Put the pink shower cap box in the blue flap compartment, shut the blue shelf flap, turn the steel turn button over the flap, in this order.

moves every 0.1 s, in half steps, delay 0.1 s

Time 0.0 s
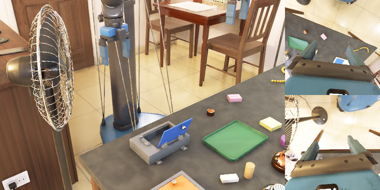C530 R474601496500600500569500572094e468561574 L589572515500600500569500572094e563537587

hold
B502498504
B506493515
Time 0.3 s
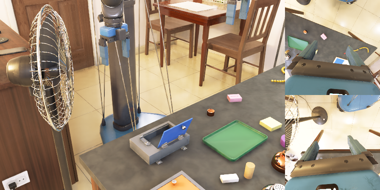C530 R474601496500600500569500572094e468561574 L589572515500600500569500572094e563537587

B511485529
R501502496 B517478542
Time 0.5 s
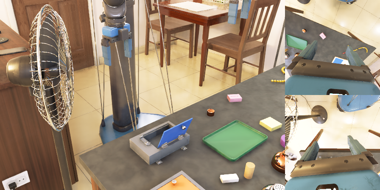C530 R478601494500600499567500574094e469561572 L592572516500600500567500574094e564537587

B522473553
B526469562
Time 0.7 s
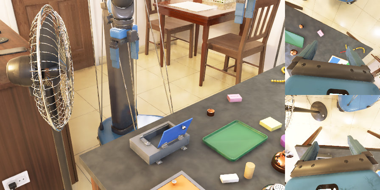C530 R486601486500600499561500579094e471561565 L598572517500600500562500579094e565537586

B528466569
B529465572
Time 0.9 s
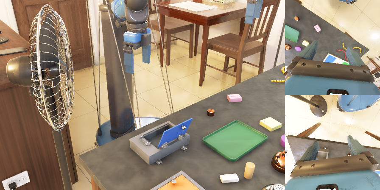C530 R498601476500600500553500585094e476561554 L607572518500600500553500585094e568537584

B529466572
B528468568
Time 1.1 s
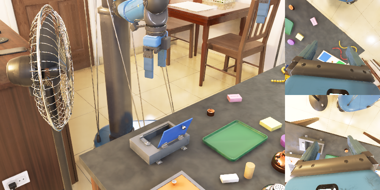C530 R514602468500600500544500590094e482561543 L617572521500600500544500590094e570537582

B526470562
B521474553
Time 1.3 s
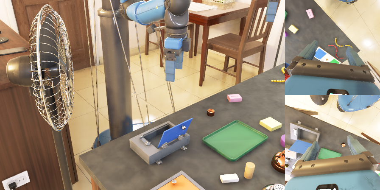C530 R525601463500600500536500593094e490561533 L624572525500600500536500593094e573537582

B516479542
B511486528
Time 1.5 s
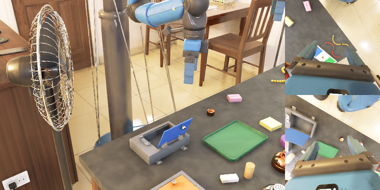C530 R541602458500600500527500596094e497561525 L633572529500600500527500596094e576537581

B506493514
hold
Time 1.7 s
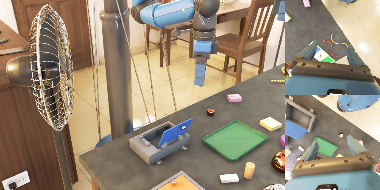C530 R546602456500600500523500597094e501561521 L636572530500600500523500597094e577537581

hold
hold
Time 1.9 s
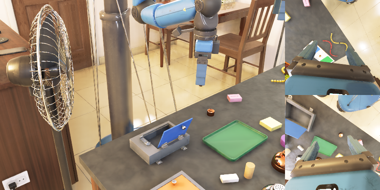C530 R546602457500600500523500597094e502561521 L636572531500600500523500597094e577537581

hold
hold
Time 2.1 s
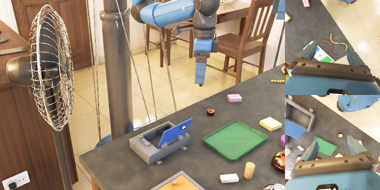C530 R546601458500600500523500597094e501561521 L635572532500600500523500597094e577537581

hold
hold
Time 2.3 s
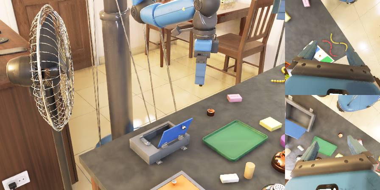C530 R546601457500600500523500597094e501561521 L635572531500600500523500597094e577537581

L498498502
hold
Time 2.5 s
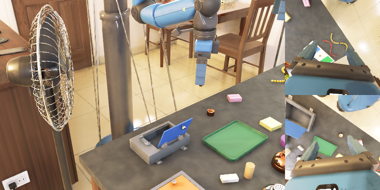C530 R546602457500600500523500597094e501561521 L635572531500600500523500597094e577537581

hold
R505504503
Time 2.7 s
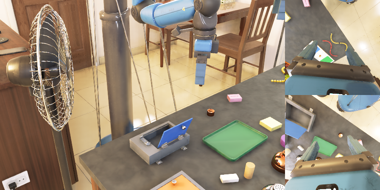C530 R546601457500600500523500597094e501561521 L635572531500600500523500597094e577537581

R512510510500498500494
R526518522500494500500
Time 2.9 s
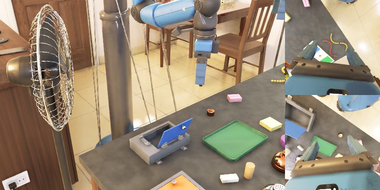C530 R547602458500600500523500597094e501561521 L635572531500600500523500597094e577537581

R541528533500490500488
R555538545500488500500
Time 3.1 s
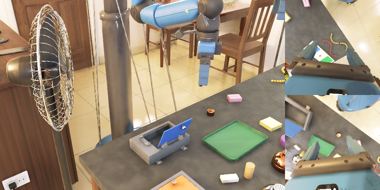C530 R550604460500600500520500598082e501561521 L635572531500600500523500597094e577537581

R562544552500488500495
R567548555500488500500
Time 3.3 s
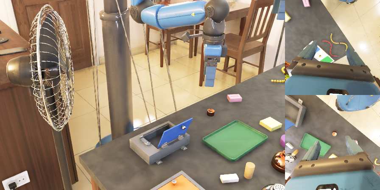C530 R557609466499600500516501599077e500561521 L635572531500600500523500597094e577537581

R567552555502486498494
R567554553502486498500
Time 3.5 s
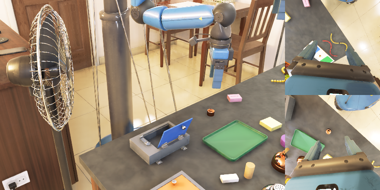C530 R564615472499600499511501599071e500561520 L635572531500600500523500597094e577537581

R565554553502486500494
R565554553500486500500
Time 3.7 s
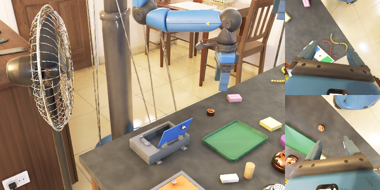C530 R571621477499600500505500600065e502561518 L635572531500600500523500597094e577537581

R564556551500488498496
R560552548502488498500
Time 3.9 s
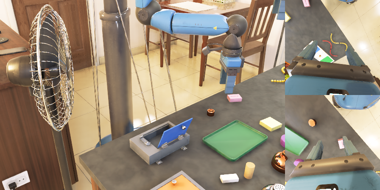C530 R579627483499600499500501600061e505562516 L635572531500600500523500597094e577537581

R552546541502490498500
R538534530500492498500
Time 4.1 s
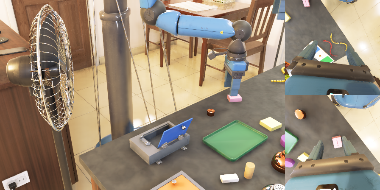C530 R585633488499600500496500600061e510561514 L635572531500600500523500597094e577537581

R522520518
R512510510502498500500
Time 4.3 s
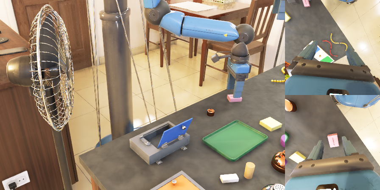C530 R589636491500600499493501600061e513561513 L635572531500600500523500597094e577537581

hold
hold
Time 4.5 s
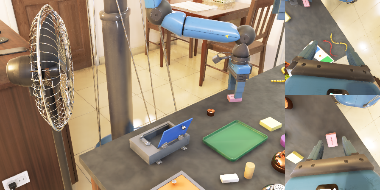C530 R590637491499600500493500600061e515561513 L635572531500600500523500597094e577537581

hold
R500500500
R500504500
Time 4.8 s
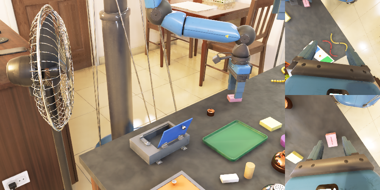C530 R590637491500600500493500600061e515561513 L635572531500600500523500597094e577537581

R502514500
R502524498
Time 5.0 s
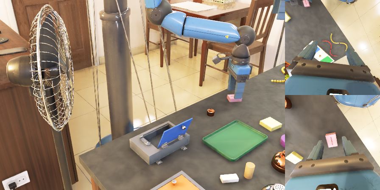C530 R590638491500600500493500600061e515561513 L635572531500600500523500597094e577537581

R502526498500500498500
R500522500500498498465
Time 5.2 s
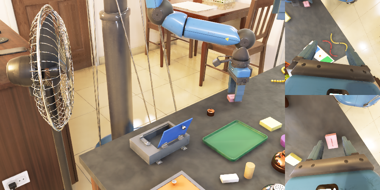C530 R590641491500600500493500600061e516561513 L635572531500600500523500597094e577537581

R500514500
R500506500
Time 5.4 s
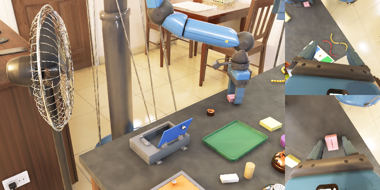C530 R590643491500600500492500600061e516561513 L635572531500600500523500597094e577537581

hold
hold
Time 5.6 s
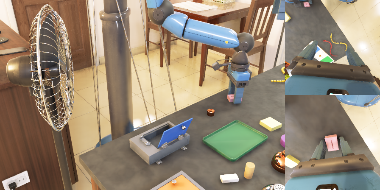C530 R590644491501600500492500600040e517561513 L635572531500600500523500597094e577537581

hold
hold
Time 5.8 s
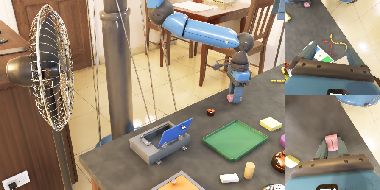C530 R590644491501600500492500600032e517561513 L635572531500600500523500597094e577537581

hold
R500500500500500500490
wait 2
R493492495500502500500
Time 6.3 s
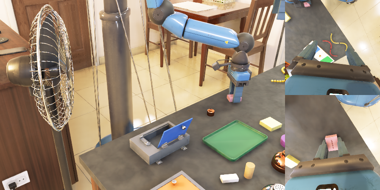C530 R590644491500600500492500600032e517561513 L635572531500600500523500597094e577537581

R485480486500504500500
R471464475500506500500
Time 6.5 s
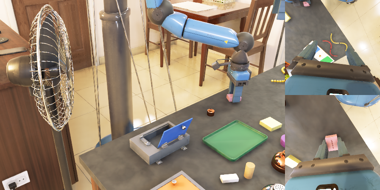C530 R589642490500600500493500600032e516561513 L635572531500600500523500597094e577537581

R459452463500508500500
R444450451498512500500
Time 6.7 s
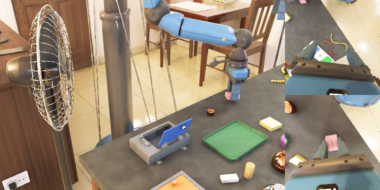C530 R586638487501600500495500600032e513561513 L635572531500600500523500597094e577537581

R432454441498518502500
R425470435500524502500
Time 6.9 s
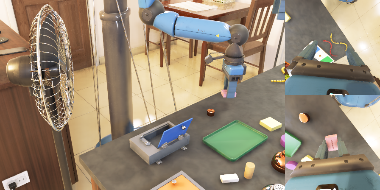C530 R581634483501600500499500600032e508561515 L635572531500600500523500597094e577537581

R422488429500528500500
R420498429498530502500
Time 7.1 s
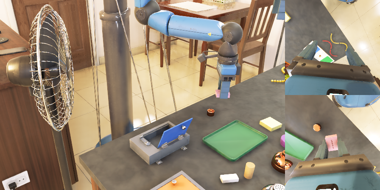C530 R570630474501600501510499599032e504562516 L635572531500600500523500597094e577537581

R420502429498530502500
R419502427498530502500
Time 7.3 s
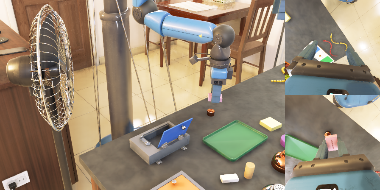C530 R562630466500600500522500598032e502561518 L635572531500600500523500597094e577537581

R419502427498530502500
R418502428498530500500
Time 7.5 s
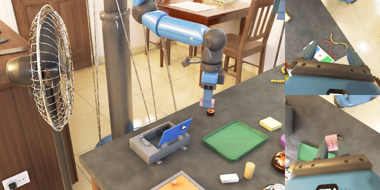C530 R553630459500600500532500595032e502561519 L635572531500600500523500597094e577537581

R418502428498532500500
R420500429498532502500
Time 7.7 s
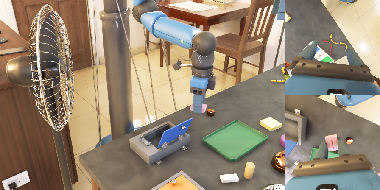C530 R544630451501600500543499590032e503561519 L635572531500600500523500597094e577537581

R419500427500530502500
R419502427500530502500
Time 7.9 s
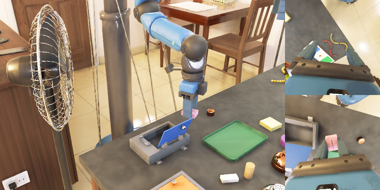C530 R535630444501600500554500584032e504562518 L635572531500600500523500597094e577537581

R422502429498530502500
R429500436498526502500
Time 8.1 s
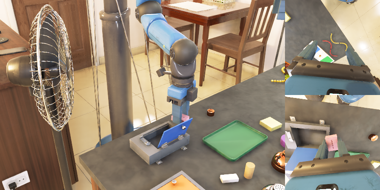C530 R526630436501600500563499578032e505561513 L635572531500600500523500597094e577537581

R439500446500522502500
R459500463500516502500
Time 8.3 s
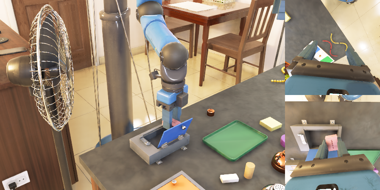C530 R519631429500600500570500572032e506561509 L635572531500600500523500597094e577537581

R474500478498510500500
R486500488498506500500
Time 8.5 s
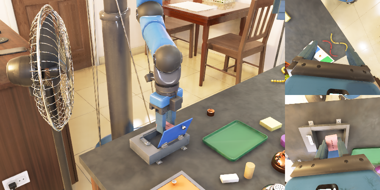C530 R516631426500600501573500569032e506561505 L635572531500600500523500597094e577537581

R495498495
R500498498
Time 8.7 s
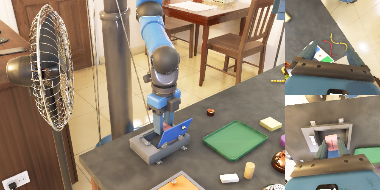C530 R514631425500600500575500567032e506561504 L635572531500600500523500597094e577537581

hold
hold
R500512500
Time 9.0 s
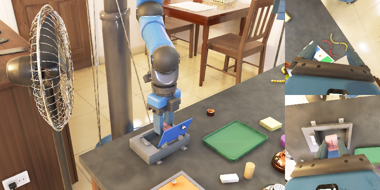C530 R514631425500600500575500567032e506561504 L635572531500600500523500597094e577537581

R500526500
R500538498
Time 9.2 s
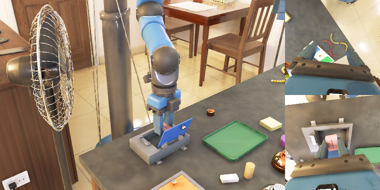C530 R514632425500600500575500567032e506561503 L635572531500600500523500597094e577537581

R502542498
R500536498
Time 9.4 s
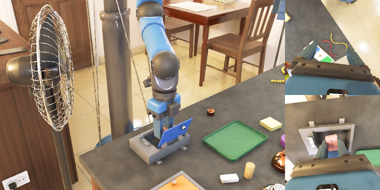C530 R514636425500600500575500567032e506560502 L635572531500600500523500597094e577537581

R500524500
R500514500
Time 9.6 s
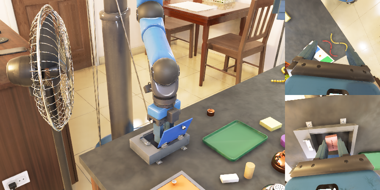C530 R514640424500600500575500567032e506560501 L635572531500600500523500597094e577537581

R500508500500498500515
hold
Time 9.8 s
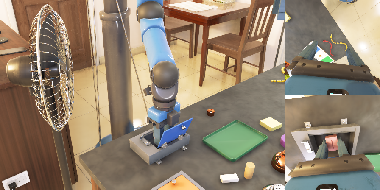C530 R514642424500600500575500567032e506560501 L635572531500600500523500597094e577537581

R500500500500500500500
hold
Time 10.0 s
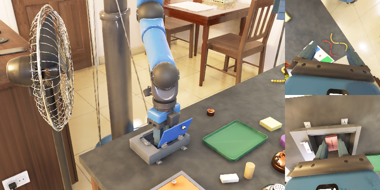C530 R514643424500600500574500567032e506560500 L635572531500600500523500597094e577537581

R500500500
hold
